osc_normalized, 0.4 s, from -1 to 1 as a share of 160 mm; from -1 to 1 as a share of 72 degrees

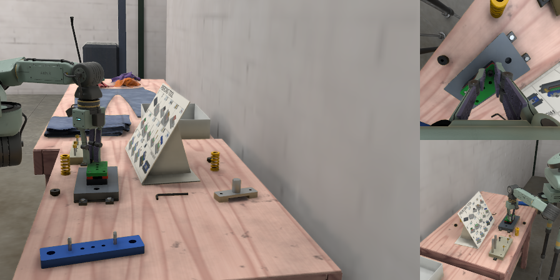R 490 37 85, 0 0 -100, 91 41 0, 18. Base. Camera -3 -1259 497, 56 79 -25, 82 -58 4

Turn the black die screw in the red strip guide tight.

[0.006, -0.007, 0.001, 0.001, 0.001, 0.650, 0.70, 0.000, 0.000, 0.000]
